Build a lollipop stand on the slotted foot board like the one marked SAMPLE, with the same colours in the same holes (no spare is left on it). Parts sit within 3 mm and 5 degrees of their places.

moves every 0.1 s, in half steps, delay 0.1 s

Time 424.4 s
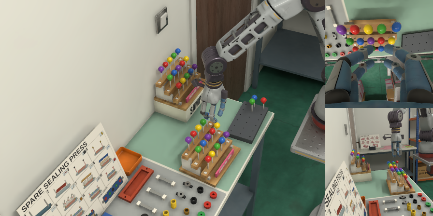C543 R534779542501600499557500582016t518484647i518516647m482516647r482484647e609659551

R490526546t500502500i500498500m500497500r500503500
R492526543t500503501i500497501m500497501r500504501
R491524541t500500501i500501501m500501501r500498501
R492520539t500503499i500494498m500494498r500506498
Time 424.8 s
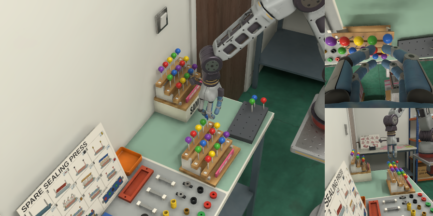C543 R532783551501600499557500582011t518486647i518514647m482513647r482487647e605660554

R493518534t500501500i500499500m500499500r500501500
R495514527t500502499i500497499m500497499r500504499
R496514520t500505498i500493497m500493497r500507497
R498514513t500509496i500487494m500487494r500513494
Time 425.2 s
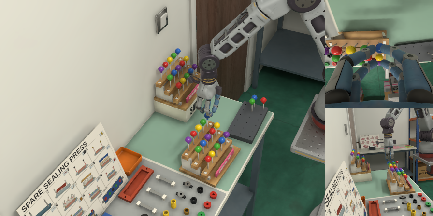C543 R531787557501600499557500582004t518489645i518510645m482509645r482492645e602662556

R498514507i500489495m500489495r500511495
Rt500496502i500506503m500505502r500494502
Rm500506503r500494503
hold
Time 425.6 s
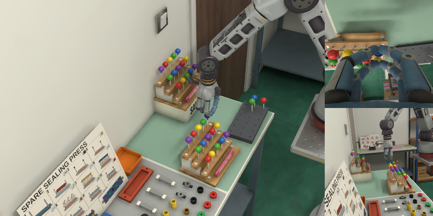C543 R531788558501600499557500582003t518490646i518509645m482509645r482491645e601663557

hold
R499514498
R499528498500498500500
R499530498
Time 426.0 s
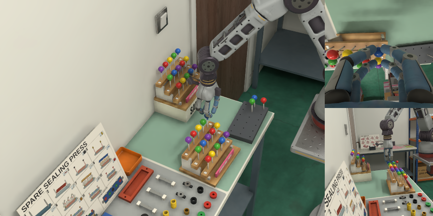C543 R531791558501600499556500583007t518488646i518511646m482512647r482489647e599664557

R499518498
R499508498
R500504500
R501502497
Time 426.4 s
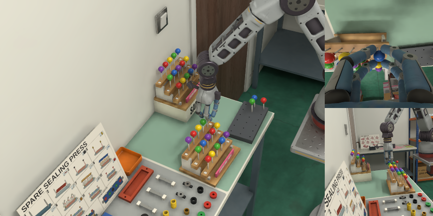C543 R531794557501600499556500583007t518488646i518511646m482512647r482489647e598664557

R502502493
R503500490
R503498490
R502500493
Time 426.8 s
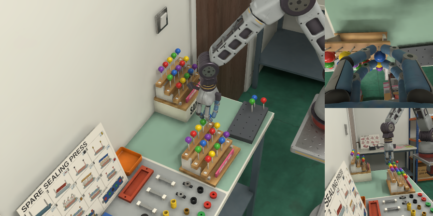C543 R531794556501600499556500583007t518488646i518511646m482512647r482489647e598664556

R498500494
R497500497
hold
R499498498
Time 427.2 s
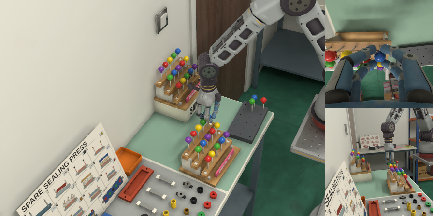C543 R531794555501600499556500583007t518488646i518511646m482512647r482489647e598664555

R499496498
R500488500
R503480501
R508464497501500502500
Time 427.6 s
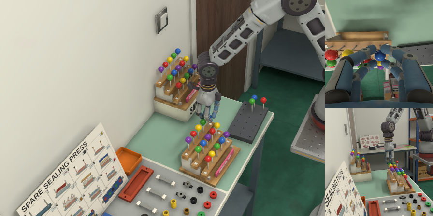C543 R531791555501600499556500583007t518488646i518511646m482512647r482489647e599664555

R515454488
R539452465501498502500
R561462443501496502500
R569470423499492503500
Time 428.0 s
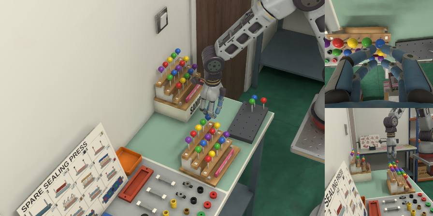C543 R538783549499600500555501584007t518488646i518511646m482512647r482489647e610658553

R559480412499488504500
R538488402499486504500
R519496396498486505500
R495514398497490503500
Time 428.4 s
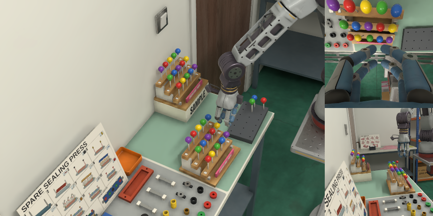C543 R546780530496600499547503588007t518488646i518511646m482512647r482489647e618655547

R480534410498494501500
R462560443499504496500
R450578479500512494500
R444582504500516494500
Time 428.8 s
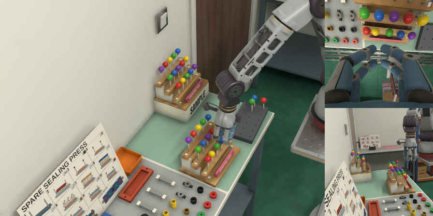C543 R540790518497600499548502587007t518488646i518511646m482512647r482489647e606661539

R451574512501516496500
R467556514501512497500
R478542510499508498500
R489522504
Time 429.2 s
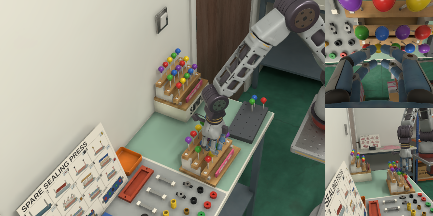C543 R533802520500600500556500583007t518488646i518511646m482512647r482489647e593669538

R496510501
hold
hold
hold
R500512500
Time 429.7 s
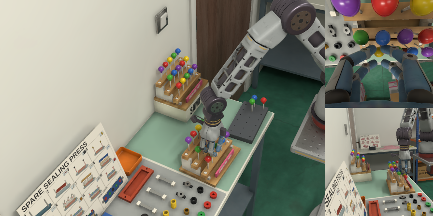C543 R532804520500600500556500583007t518488646i518511646m482512647r482489647e592670538

R501522502502500499500
R501524502
R500516500
R500510500
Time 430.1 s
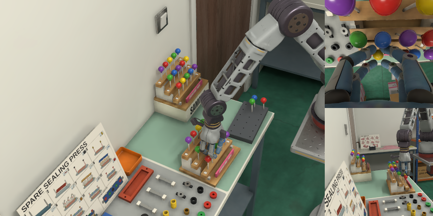C543 R532808520501600500556499583007t518488646i518511646m482512647r482489647e590672537

R500506500
R501502504
R504500505
R504498507
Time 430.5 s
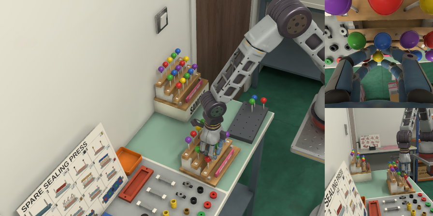C543 R533808521501600500556499583007t518488646i518511646m482512647r482489647e590672537

R504500505
R502500506
R504500505
R504500505
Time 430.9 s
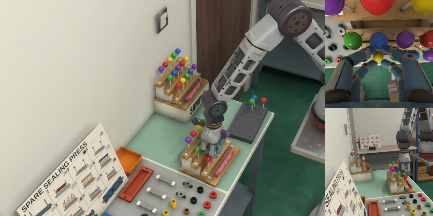C543 R533808522500600500556499583007t518488646i518511646m482512647r482489647e590672538

hold
R501500502
R500496500
R500488500
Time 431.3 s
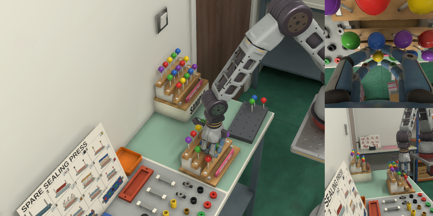C543 R534808522501600500556499583007t518488646i518511646m482512647r482489647e590671538

R499480498
R499478498
R500478500
R498476501
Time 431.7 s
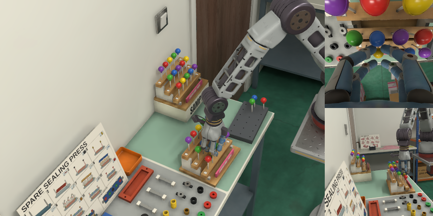C543 R533804522500600500556499583007t518488646i518511646m482512647r482489647e593669538

R498472501
R500468500
R501464502t500498501i500503501m500502500r500497500
R501464502t500494501i500506501m500506500r500494500
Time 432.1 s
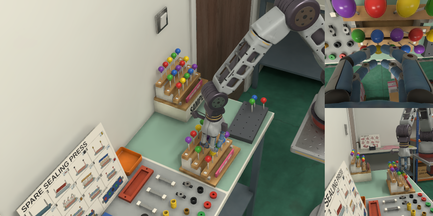C543 R533798522500600500556500583008t518488646i518512646m482512647r482488647e596667540

R501464504t500491500i500509500m500509500r500491500
R503462508t500489500i500511500m500511500r500489500
R503458509t500489500i500512500m500511500r500488500
R506456511t500489500i500512500m500512500r500488500
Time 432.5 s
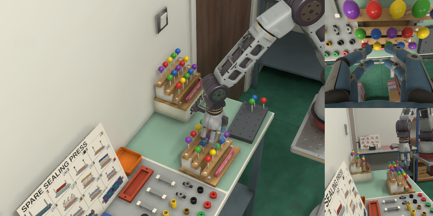C543 R534790524500600500556500583031t518476647i518523647m482523647r482477647e601663541

R506456513t500489500i500512500m500512500r500488500
R507456514t500489500i500511500m500512500r500489500
R506458513i500508500r500492500
R506460513
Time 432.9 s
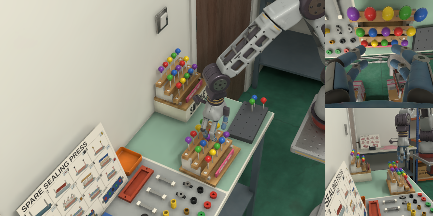C543 R535781526500600500556500583057t518463647i518536647m482536647r482464647e607660544

R506464511
R506468511
R505472509
R503476509
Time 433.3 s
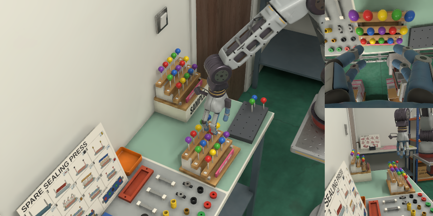C543 R536775528500600500556500583060t518462647i518538647m482538647r482462647e612658545

R502480506
R502484506
R503486503
R501492502
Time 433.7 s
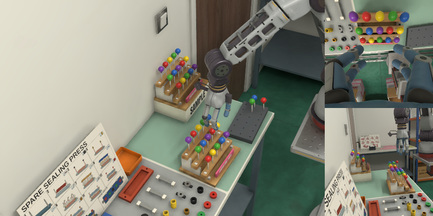C543 R537771529501600500556500583060t518462647i518538647m482538647r482462647e614656546

hold
hold
hold
hold
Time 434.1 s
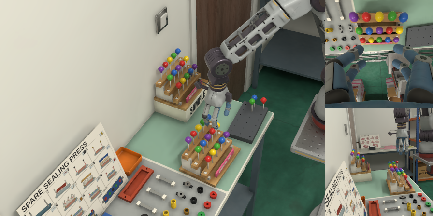C543 R537771529501600500556500583060t518462647i518538647m482538647r482462647e614656546

hold
hold
hold
hold
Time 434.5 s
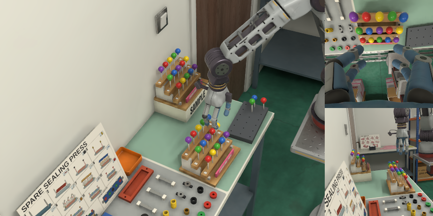C543 R537771529501600500556499583060t518462647i518538647m482538647r482462647e614656546

done
